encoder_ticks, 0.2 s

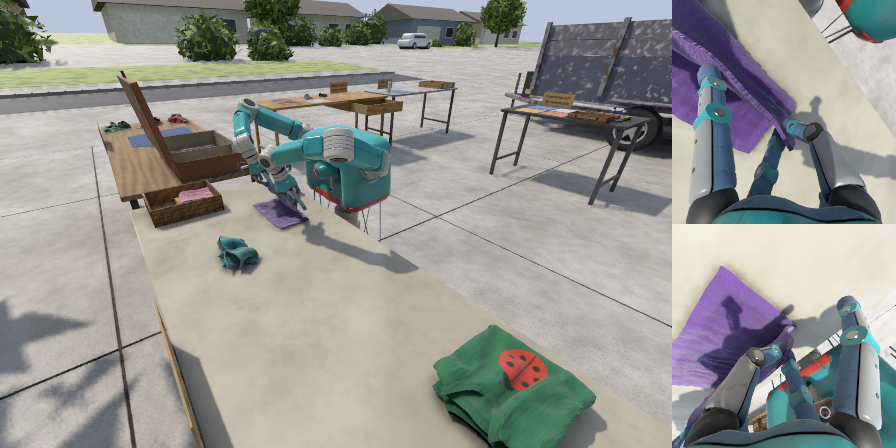R joints 118 48 -101 102 -43 80 64, 368 -113 101, -39 1 -92, -92 1 39, 0, tips 0 -7 125, 75 0 122, 0 4 127, -76 0 122. L joints 117 51 -99 105 -44 81 -115, 361 130 101, -39 0 -92, -92 0 39, 0, tips 0 8 125, 83 0 119, 0 -5 127, -76 0 122. Torso joints 299. Base. Camera 892 1174 640, -50 -72 -49, -82 58 -1
3393,2595,904,3209,1560,2956,2781,0,0,-7,125,75,0,122,0,4,127,-76,0,122,3379,2630,917,3241,1542,2973,735,0,0,8,125,83,0,119,0,-5,127,-76,0,122,299,0,0,2048

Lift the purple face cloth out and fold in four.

3341,2555,897,3111,1578,3002,2720,0,0,15,112,75,0,122,0,-27,106,-76,0,122,3341,2592,895,3150,1568,3010,668,0,0,-14,111,85,0,117,0,27,106,-76,0,122,298,0,0,2048
